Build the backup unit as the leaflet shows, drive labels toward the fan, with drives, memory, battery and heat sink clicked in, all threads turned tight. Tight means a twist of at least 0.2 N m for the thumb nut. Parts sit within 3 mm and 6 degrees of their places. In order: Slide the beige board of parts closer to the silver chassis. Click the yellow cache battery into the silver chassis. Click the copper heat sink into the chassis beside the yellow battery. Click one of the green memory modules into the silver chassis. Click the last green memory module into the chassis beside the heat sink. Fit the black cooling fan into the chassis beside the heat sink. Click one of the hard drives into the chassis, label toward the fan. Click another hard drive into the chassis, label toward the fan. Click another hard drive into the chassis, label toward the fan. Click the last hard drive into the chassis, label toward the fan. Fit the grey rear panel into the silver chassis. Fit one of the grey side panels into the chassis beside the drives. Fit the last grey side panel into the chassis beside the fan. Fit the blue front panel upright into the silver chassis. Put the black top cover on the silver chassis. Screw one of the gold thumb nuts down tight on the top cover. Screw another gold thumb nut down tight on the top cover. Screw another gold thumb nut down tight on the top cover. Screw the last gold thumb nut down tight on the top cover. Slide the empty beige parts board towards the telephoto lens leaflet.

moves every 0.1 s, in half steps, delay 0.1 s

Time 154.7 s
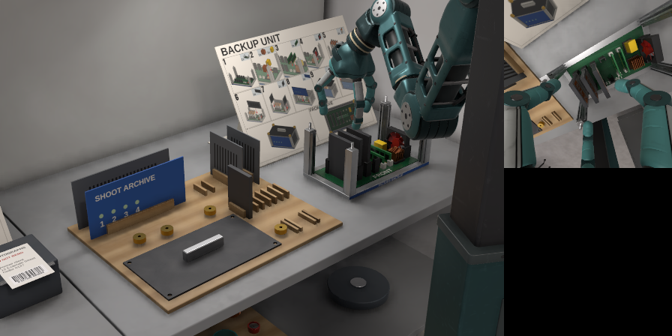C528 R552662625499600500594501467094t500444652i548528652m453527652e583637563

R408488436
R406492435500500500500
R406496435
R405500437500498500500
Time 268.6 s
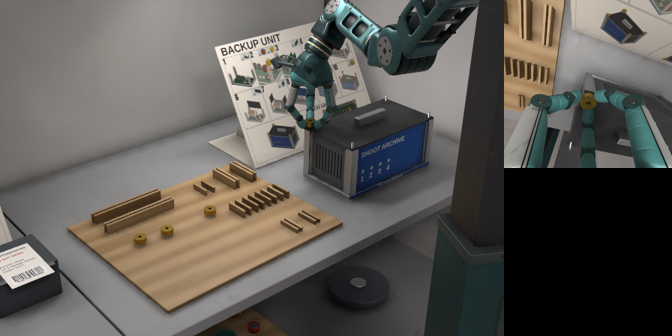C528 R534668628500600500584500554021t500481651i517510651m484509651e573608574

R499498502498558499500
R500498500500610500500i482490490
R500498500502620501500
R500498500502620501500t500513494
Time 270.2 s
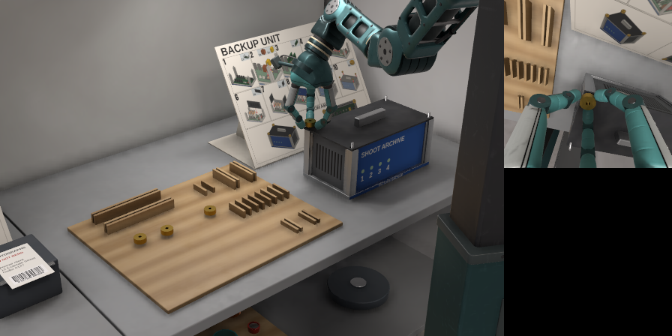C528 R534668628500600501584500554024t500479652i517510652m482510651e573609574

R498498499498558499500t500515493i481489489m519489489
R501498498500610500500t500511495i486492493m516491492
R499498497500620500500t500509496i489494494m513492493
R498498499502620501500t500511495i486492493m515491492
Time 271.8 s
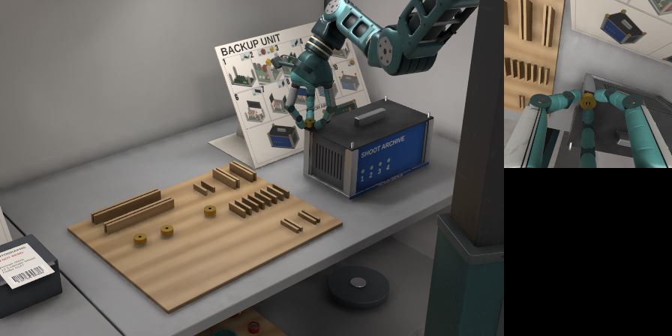C528 R534668628499600500580500560022t500481651i516509651m484509651e572606577

R498498499498558499500t500514493i482489489m519489489
R501498498500608500500
R501498498500620500500t500511495i485491492m516490491
R498498499500620500500t500513494i483490490m518490489
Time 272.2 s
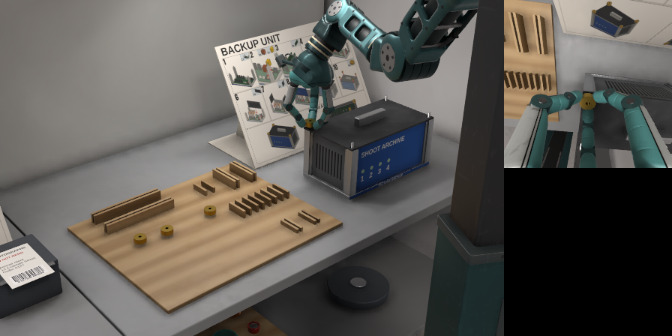C528 R534668628500600500598500519020t500481651i516509651m485509651e574611572

R498498499501620498500t500510496i487492493m514492493
R498498499503620499500t500503499i495497498m505497498
R498498499503604499500t500499500i500500499m499500500
R498498499502526501500t500499500i501500500
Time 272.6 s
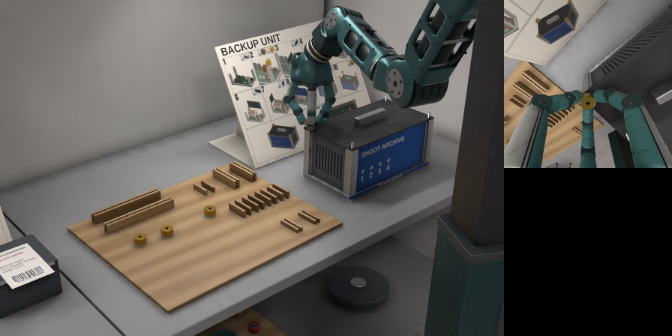C528 R534668628500600499580500440021t500481651i516510651m484509652e576618560

R500500500501440498500
R502500501501392498500
R502502501500382500500
R501500503499380502500t500500499i498499499
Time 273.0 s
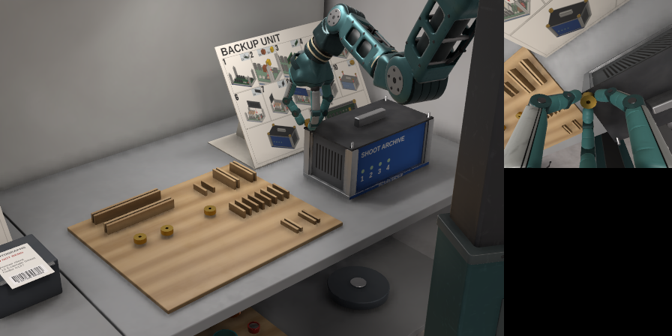C528 R533668628500600500597500475024t500480651i518511652m483510651e576617561

R499500502499380502500t500498501i501500500m498501501
R500500500500382500500t500504499i493496497m506496497
R500500500498388499500t500511496i485492493m515491492
R500498500498426499500t500516493i481489489m520488488
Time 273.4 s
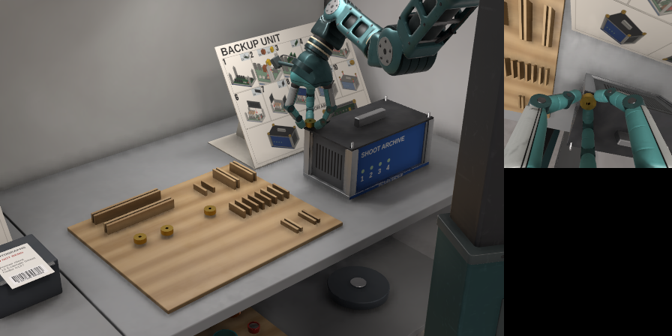C528 R534668628500600501584500554022t500481651i517510651m483510651e573608574

Rm519489489
Rt500512494
R501498498498500499500t500512494
Rt500510495i485492492m516491491
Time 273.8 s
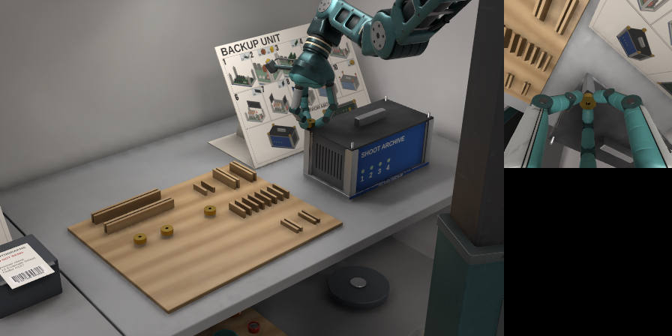C528 R533668628499600500570500572020t500482651i516509651m484509651e570603580

Rt500507497i488493494m512493494
R500498500500508500500
R500498500501546498500
R500498500501590498500t500508496
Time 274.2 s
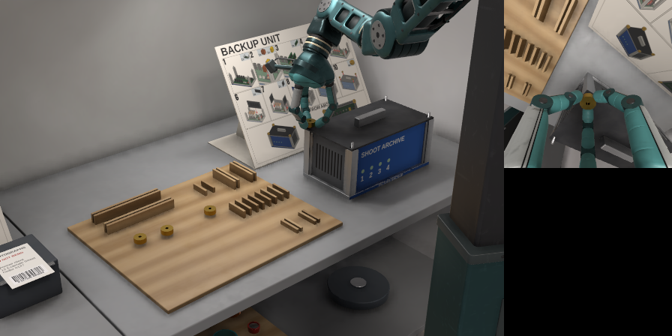C528 R534668628500600499577500563020t500482651i516509651m484509651e571604578

R501498498500614500500
R501500498502618501500t500510495i486493493m515492492
R501500498502618501500t500511494i484491491m517490490
R499500497501620498500t500509496i487493493m514492493
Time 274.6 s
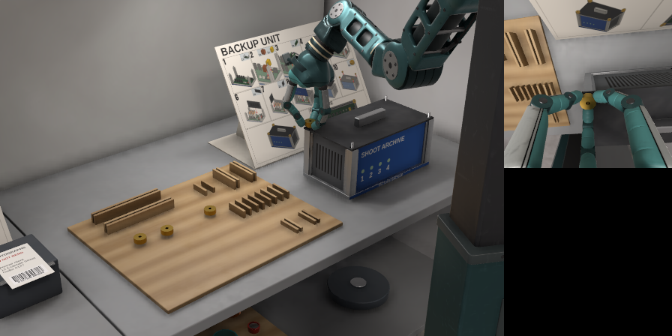C528 R534668628500600500600500498020t500482651i516509651m484509651e575613568

R499498497500620500500t500503499i496498498m505497498
R498498499502604501500t500499500i501500500m499500500
R498500499502526501500t500499500i501501500m498501500
R501500498501440498500t500499500
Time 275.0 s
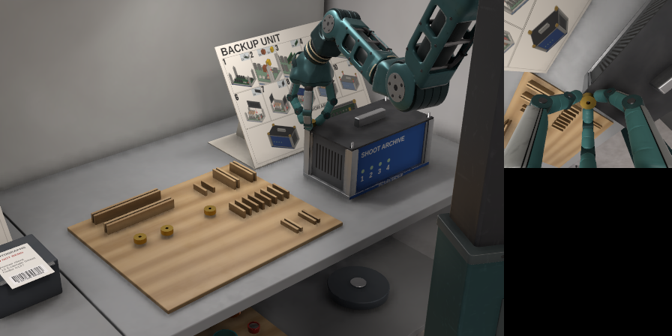C528 R533668628499600500572501431023t500481651i517510651m483510652e576619558

R503500499499392497500t500499500
R502502501500382500500
R499500502499380502500
R499500502500380500500t500498501i500500501m500500501
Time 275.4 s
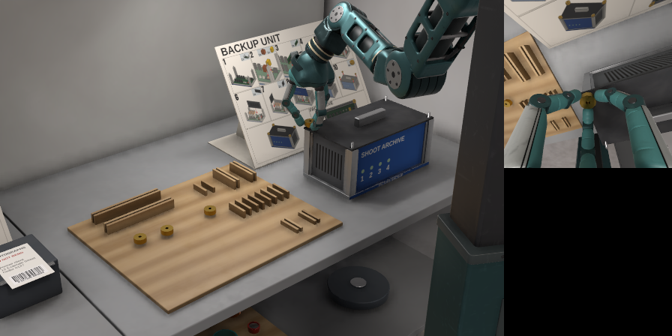C528 R534669628500600500600500495025t500479651i518510651m482510651e576616564

R499498502500382500500t500501500i498499500m502499500
R500498500499396502500t500508497i490494495m511494495
R500498500499474502500t500515493i481489489m519489489
R500500500500560500500t500515493i481489489m519489489
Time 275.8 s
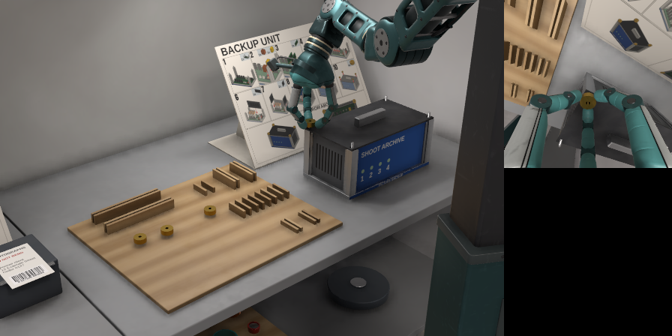C528 R534668628499600500576500565021t500481651i517510651m484509651e571605577

R500498500500608500500
R498498499500618500500
R498498499500620500500
R500498500500620500500t500510496i486492493m513492493
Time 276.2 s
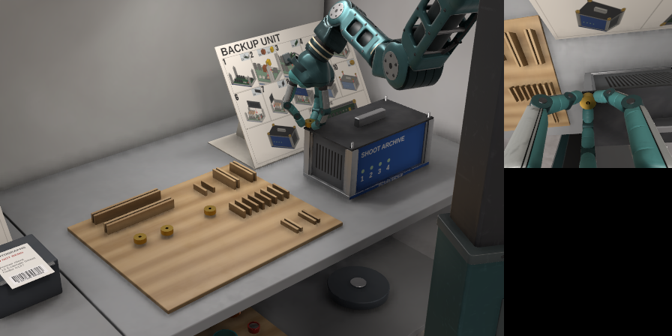C528 R534669628500600499600500498020t500482651i516509651m485509651e575613568

R500498500502620501500t500503499i495497498m505497498
R498498499503604499500t500499500i501500500m499500500
R498498499503526499500t500499500
R500500500501440498500i500500499
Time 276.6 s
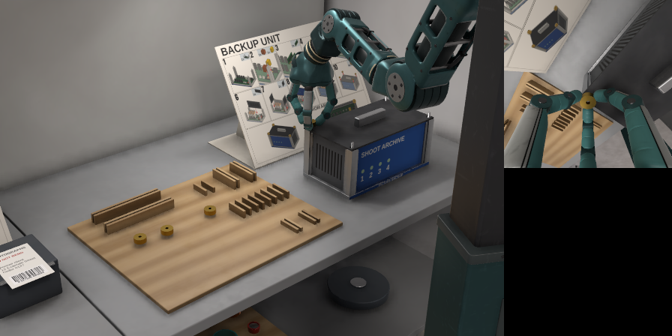C528 R533668628500600500572500430023t500480651i518510652m483510652e576619558

R502500501500392500500
R501502503499382502500
R499500502499380502500
R500498500500380500500t500498501i501500502m498501501
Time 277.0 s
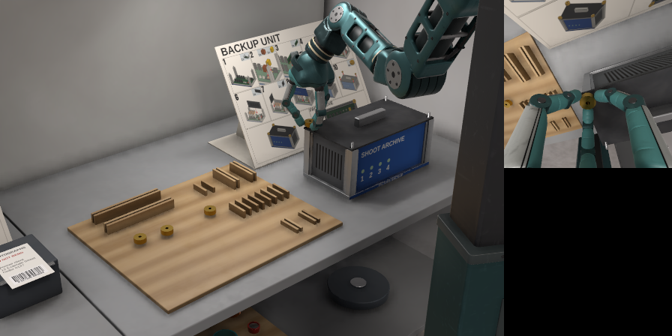C528 R534669628500600500600500506024t500480651i518510651m483510651e575614567

R500498500500380500500t500501500i499500500m502499499
R500500500497396501500t500507497i491495496m510494495
R498500499497474501500t500515493i483490490m519489490
R500498500498560499500t500515493i481489489m520488489
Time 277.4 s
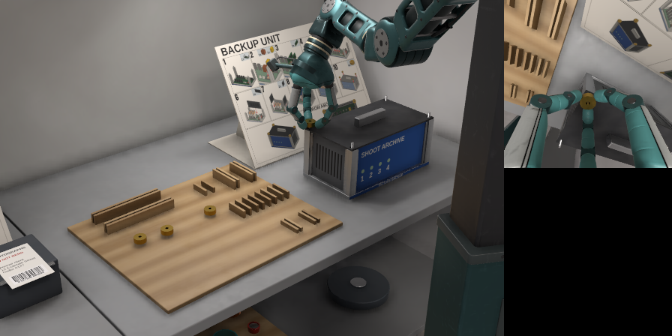C528 R534668628500600500576500565022t500481651i517510651m483510651e571606577

R501498498500608500500i483490490
R501498498500618500500
R500498500502620501500
R498498499502620501500t500510495i487493493m514492492
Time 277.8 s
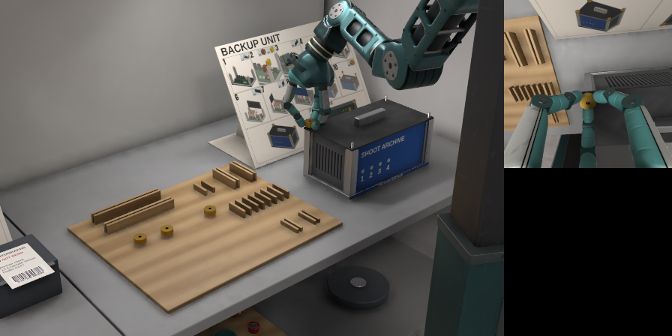C528 R534669628500600499599500487020t500482651i516509650m485509651e575615565

R500498500502618501500t500503499i496497498m505497498
R498498499502604501500t500499500i501500500m499500500
R498498499502526501500t500499500
R500500500501440498500
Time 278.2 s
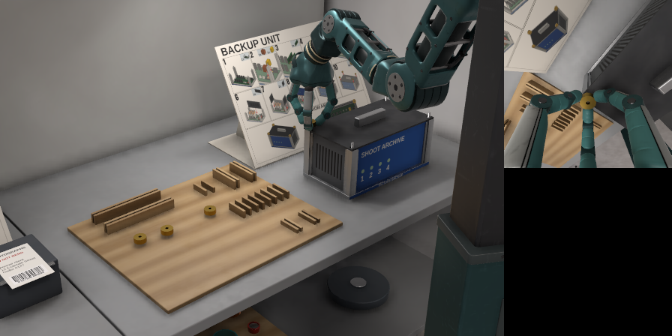C528 R533668628499600500572501431023t500480651i517510651m483510652e576619558

R502500501499392497500i499500499
R502500501500382500500
R500500500499380502500
R500500500499380502500t500497501i503502502m498501501
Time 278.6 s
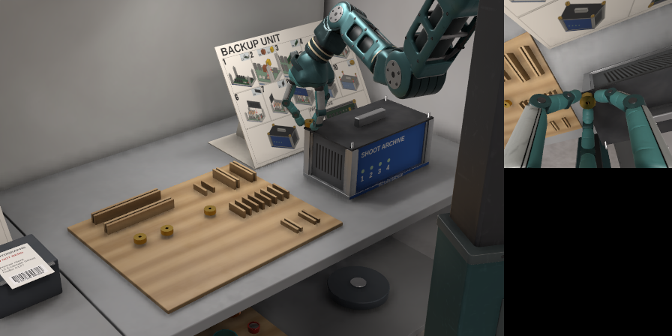C528 R534668628500600501600500506024t500479651i518510650m483510651e575614567

R500500500497380501500t500504499i496497499m506496498
R498498499497396501500t500510496i488493494m514492493
R498498499497474501500t500516493i481489489m520488488
R500500500498560499500
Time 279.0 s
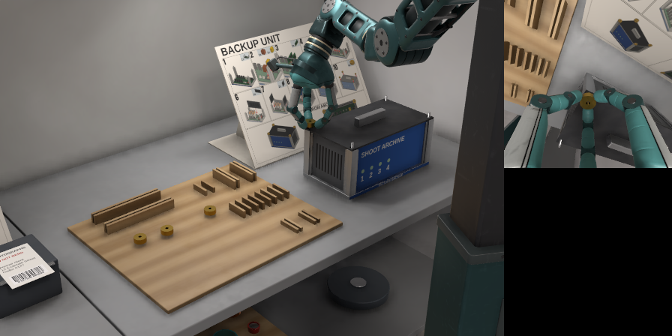C528 R534668628500600500576500565021t500481651i516509650m484509651e571605577

R500498500500610500500i484491491
R501498498500620500500t500511495i486492493m517490491
R500498500500618500500t500513494i484491491m519489489
R500500500501618498500t500510495i488493493m514492492
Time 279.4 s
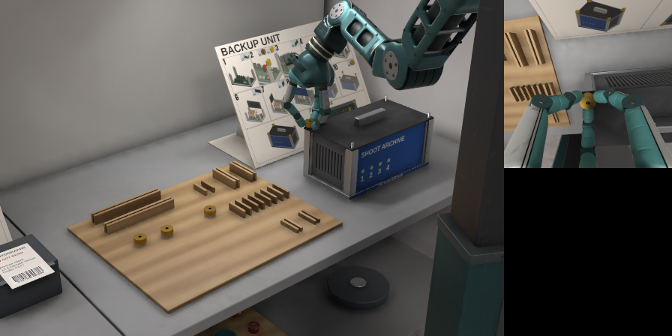C528 R534669628500600499600500498020t500482651i516509650m485509651e575613568

R500500500503620499500t500503499i495497498m505497498
R498498499503612499500t500499500i501500500m499500500
R498498499502572501500t500499500i501501500
R498500499502530501500m500500499
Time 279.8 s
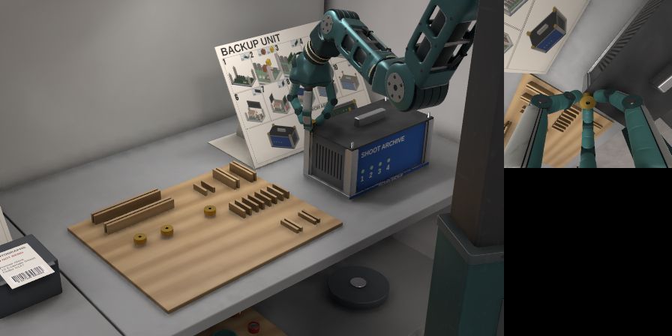C528 R534668628500600500569500427023t500480651i517510651m483510652e575619558

R500500500
hold
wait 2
Ri498499499
R499502497
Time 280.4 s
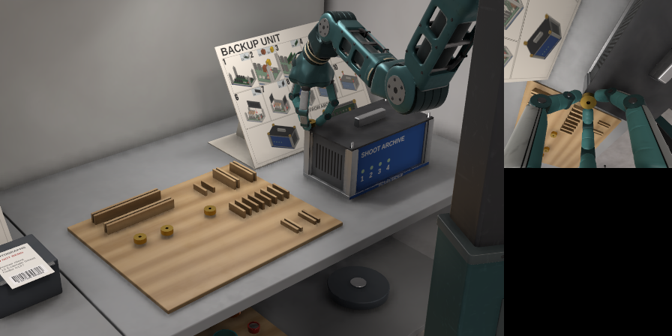C528 R533668628500600501565501424024t500480651i518510651m482510651e575620556

hold
Ri498499499
R501500498m502499500
hold
R501500498498476499500m502499499
R501500498498430499500i498499499
R500500500500396500500m501500499
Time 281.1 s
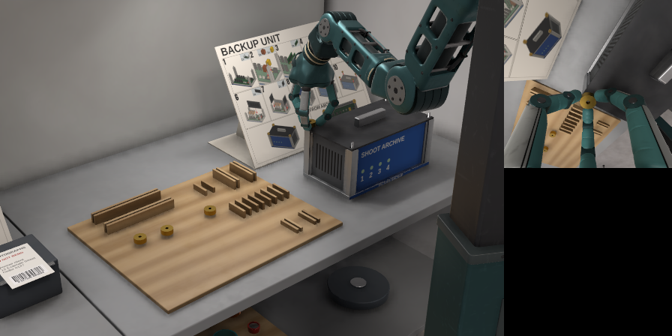C528 R534668628500600500569500427024t500479651i518510651m483510651e575620556

R499500502499382502500t500501499i497499499m499500500
R499500502499382502500
R499498502499380502500
R499498502500380500500t500498501i502501501m498501501
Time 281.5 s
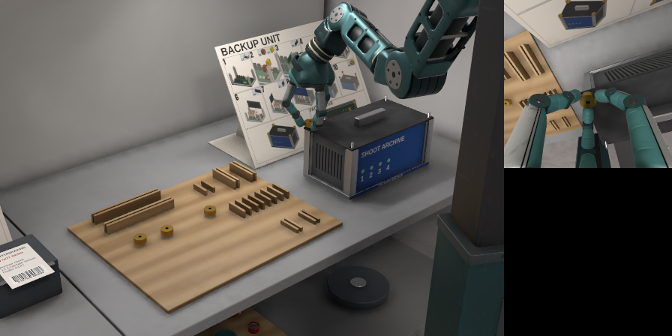C528 R534669628500600500600500495024t500479651i518510651m484509651e575615566

R499498502500382500500t500504499i495497498m506497498
R497498501499432502500t500511496i487492494m514492493
R498498499499520502500t500515493i481489490m519489489
R500500500500590500500t500512494
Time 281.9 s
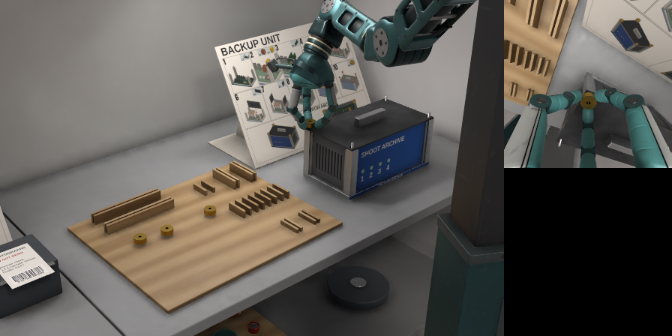C528 R534669628500600500579500562021t500482650i517510650m484509651e572606576

R498498499500616500500t500509496i486492493m515492492
R498498499500620500500t500510495i484491491m516491490
R498500499503620499500t500511495i483490491m517490490
R501500498503620499500t500506498i491495496m509495496
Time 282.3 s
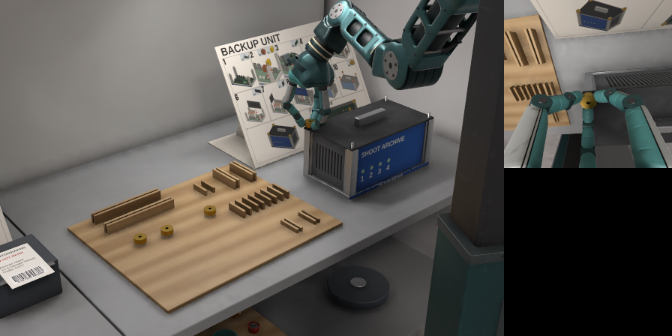C528 R534669628500600499600500498020t500482650i517510651m485509650e575614567

R501498498503620499500t500499500i499500500m500500501
R500498500502570501500i501500500m499501500
R501500498502480501500
R501500498501410498500
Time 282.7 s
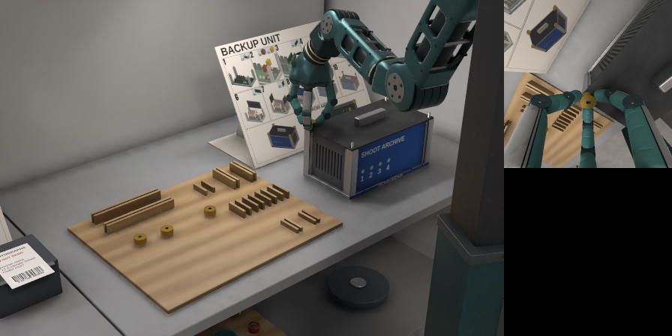C528 R533668628500600500573500432023t500480651i518510651m484509651e575619557

R502500501501384498500
R501500503500380500500
R499500502499380502500t500502499i498499499
R499500502499382502500t500498501i501501501m498501501
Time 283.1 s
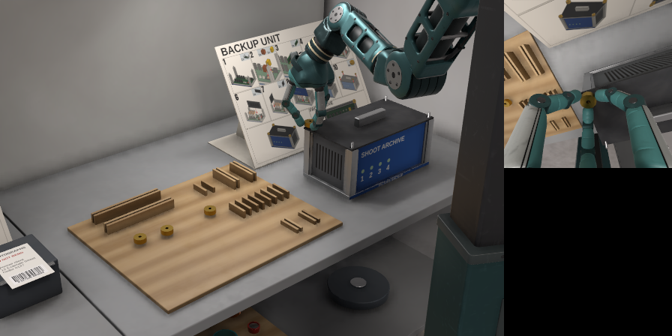C528 R534669628501600500600499496024t500479651i519511651m484509651e575615566

R499498502499382502500t500503499i493496497m506497498
R500498500499432502500t500509496i485492493m514492493
R500498500500520500500t500514493i480489489m519489489
R500500500501590498500
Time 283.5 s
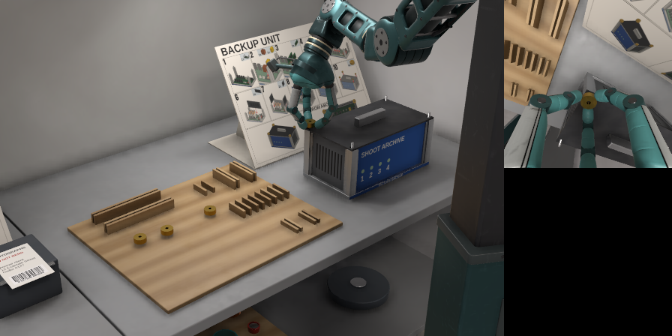C528 R534669628499600500577501563022t500482650i517510651m484509651e571605578

R498498499500616500500t500511495
R500498500500620500500i483490490
R501500498500620500500
R501500498503620499500t500506498i491495496m509495496
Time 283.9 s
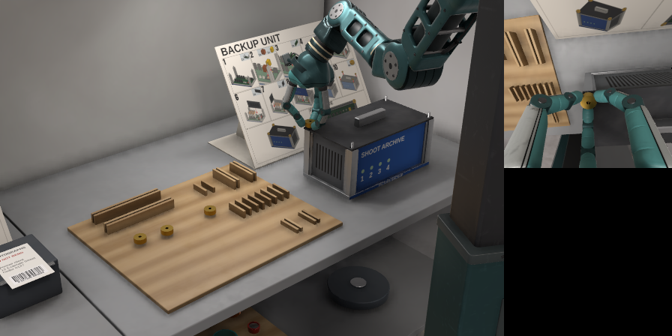C528 R534669628500600499599500488020t500482650i517510651m485509650e576616564

R501498498503620499500t500501500i500500501m500500501
R501498498502570501500t500499500i501500500m499500500
R501500498502480501500t500500499
R501502498501410498500
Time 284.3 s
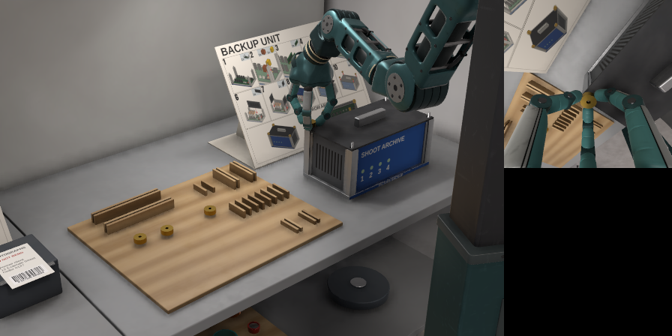C528 R533668628499600500574500433024t500480651i519511652m484509651e576619558

R502500501501384498500
R501500503500380500500t500502499
R499500502499380502500t500502499i498499499
R499500502499382502500t500498501i499499500
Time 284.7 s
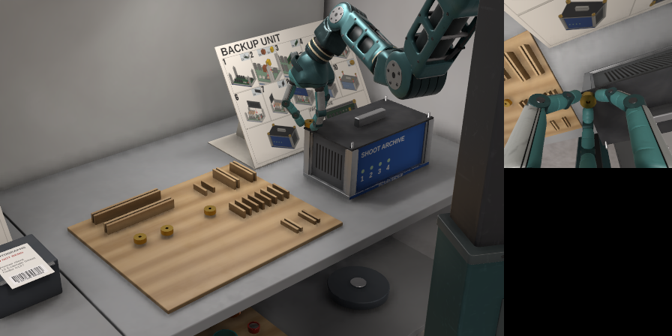C528 R534669628500600500600500496024t500480650i519511651m484509651e575615566

R500498500500382500500t500504499i491495496m509495496
R500498500500430500500t500510496i483490491m516491491
R497498501500520500500t500513494i481489489m518489489
R497498501500590500500t500511495m517490490
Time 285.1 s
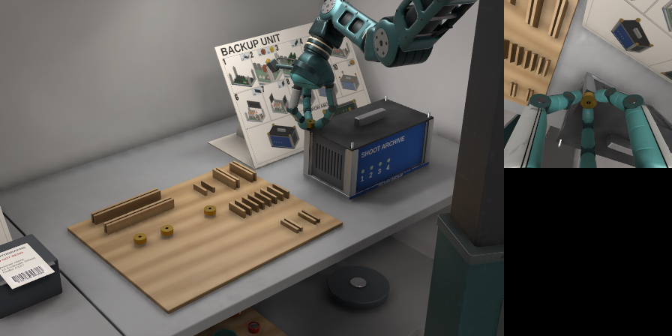C528 R534669628500600500577500563021t500481650i517510651m485509650e571605577

R498498499500616500500i483490490
R498498499500620500500
R498498499502620501500
R500498500503620499500t500506498i491495496m509495496
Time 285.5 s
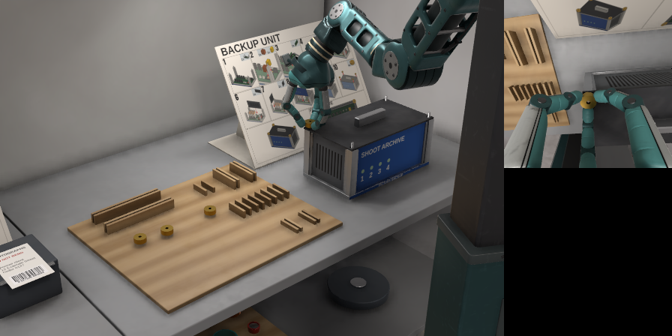C528 R534669628500600499600500498020t500481650i517510651m486508650e575614567

R500498500503620499500t500500499i499500500m500500501
R500498500503570499500t500499500i501500500m499500500
R501500498503482499500
R503500499501412498500t500501500
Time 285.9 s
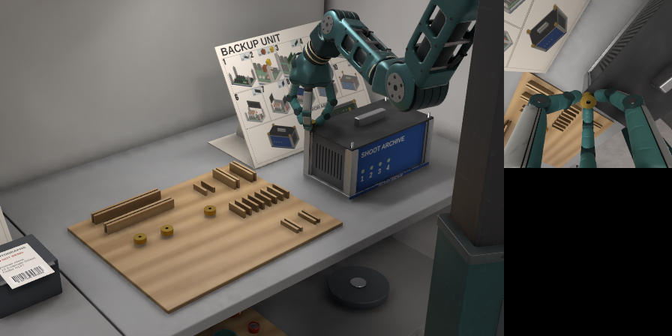C528 R533669628500600500573500432023t500480650i518510651m484509651e575619557

R502500501500384500500
R501500503499380502500t500502499i498499499
R499500502499380502500t500502499
R499500502500380500500t500500501i497498499m502499500
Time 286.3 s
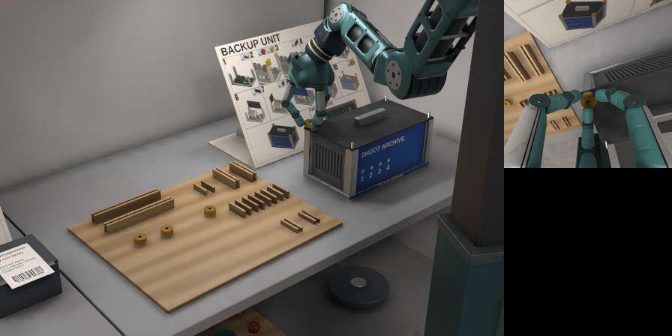C528 R534669628500600500600500496024t500479651i518511651m484509651e575615566

R499498502500382500500t500506498i489494495m510494495
R498498499499406502500t500512495i482490491m518490490
R498498499499450502500t500513494i481489490
Rm517490490
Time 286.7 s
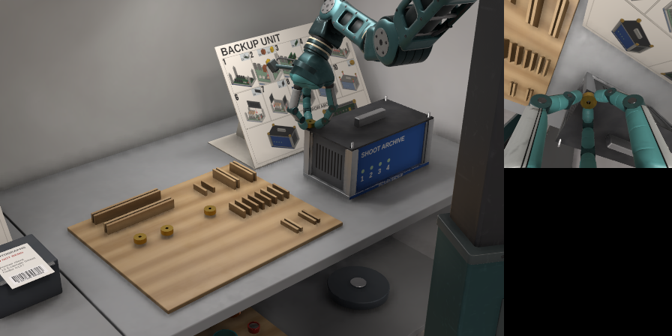C528 R534669628499600500571501571020t500482650i517510651m485509650e570603579

hold
hold
R497498501501548498500
R497498501501594498500
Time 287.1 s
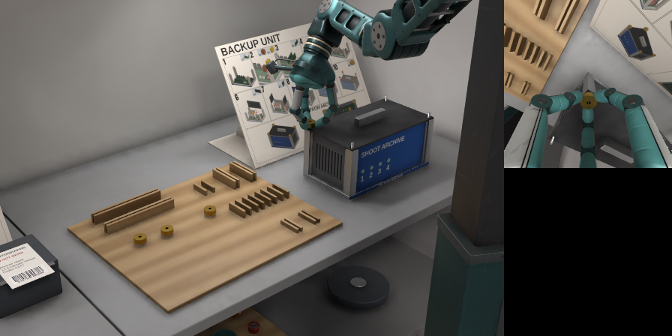C528 R534669628499600500569501572020t500482650i517510651m485508650e570603580

R498498499500618500500
R500498500502620501500
R500500500502620501500
R500500500502620501500t500509496i486492493m513493493
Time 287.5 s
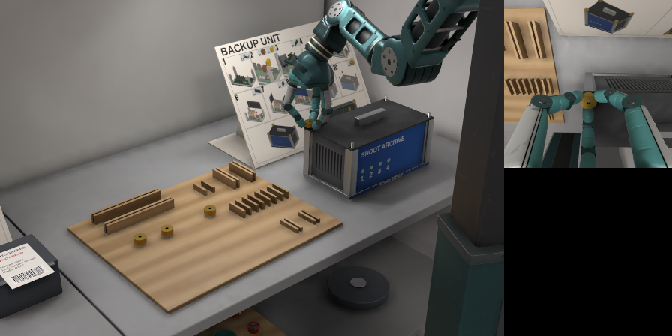C528 R534669628500600499600500508020t500482650i517510651m485508650e575613568

R501498498502620501500t500503499i495497498m505497498
R500498500503604499500t500499500i501500500m499500500
R500500500503526499500
R501500498501442498500
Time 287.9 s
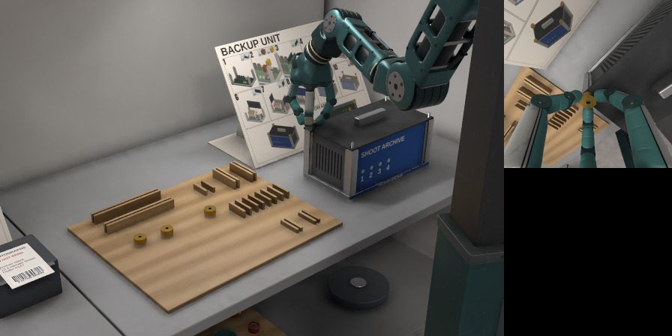C528 R533669628499600500575500434022t500480651i518510651m485509651e576619557

R503500499500394500500
R501500503500382500500
R501500503500380500500
R499500502500380500500t500498501i501501501m497502502
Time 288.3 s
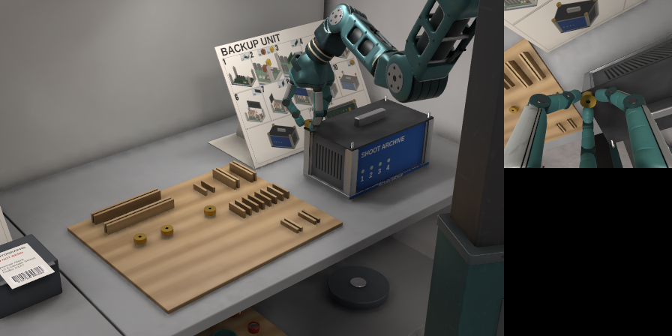C528 R534669628500600500599500485024t500479651i519511651m484509651e576616564

R499498502499382502500t500503499i493496497m506497498
R499498502499396502500t500510496i485491493m514492493
R500498500499474502500t500515493i480488488m519489488
R498500499500558500500i481489489
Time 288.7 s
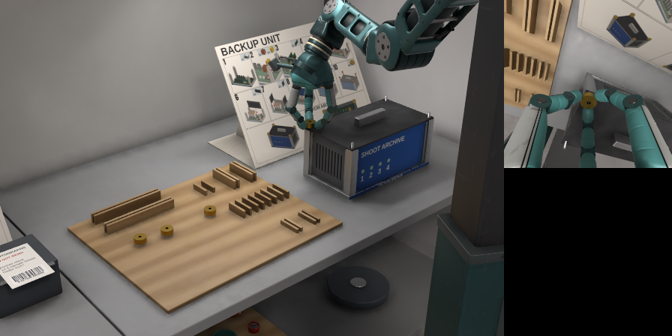C528 R534669628500600500579500561022t500481651i517510651m484509651e572606577

R498498499501608498500
R498498499500620500500m518490490
R498498499500620500500
R500498500500620500500t500509496i486492493m513492493
